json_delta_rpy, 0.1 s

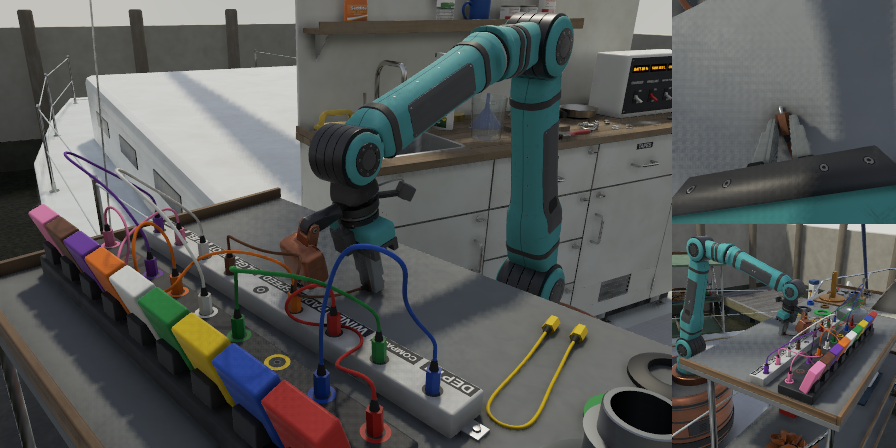R 650 -181 18, -22 11 -97, 45 89 0, 16. Camera 1389 131 436, -83 -42 -37, -46 89 0

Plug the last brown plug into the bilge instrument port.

{"arm": {"position": {"x": 0.1, "y": -10.0, "z": 14.7}, "rotation": {"roll": -0.7, "pitch": -2.0, "yaw": 1.0}, "grip": 0.00}}
